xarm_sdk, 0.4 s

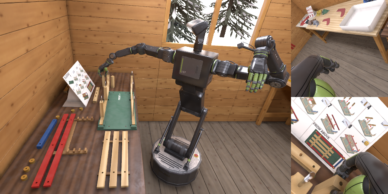R 191 -836 130, -1 0 -100, 74 -67 -1, 19, tips 15 29 125, 23 64 125, 7 63 126, -9 41 57, -21 40 52. L 359 397 490, 1 0 -100, -99 -17 -1, 96, tips 15 12 123, 21 -106 124, 4 -106 125, -13 -107 122, -28 -104 102. Base. Camera 1340 408 831, -74 -47 -48, -56 82 7
right.set_servo_cartesian([190.8, -835.6, 130.3, -179.6, 0.4, 47.9])
right.set_gripper_position(172)
right.move_thumb(15.1, 28.8, 124.6)
right.move_index(23.4, 63.6, 125.4)
right.move_middle(6.6, 62.9, 125.8)
right.move_ring(-9.4, 40.8, 57.5)
right.move_little(-20.9, 39.7, 52.4)
left.set_servo_cartesian([359.2, 397.5, 489.5, -179.4, 0.1, -80.2])
left.set_gripper_position(850)
left.move_thumb(15.1, 12.0, 123.1)
left.move_index(21.1, -105.7, 124.2)
left.move_middle(4.0, -106.2, 125.3)
left.move_ring(-12.5, -106.9, 121.5)
left.move_little(-28.1, -104.4, 102.2)
base.move(0.0, 0.0, 0.0)

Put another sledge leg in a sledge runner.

right.set_servo_cartesian([191.7, -836.3, 221.2, -179.6, 0.4, 47.9])
right.set_gripper_position(44)
right.move_thumb(15.4, 42.1, 121.3)
right.move_index(22.7, 59.0, 124.0)
right.move_middle(6.2, 55.0, 122.9)
right.move_ring(-10.4, 41.7, 56.8)
right.move_little(-21.0, 40.6, 51.6)
left.set_servo_cartesian([358.7, 398.2, 489.4, -179.4, 0.0, -80.2])
base.move(0.1, 0.0, 0.0)
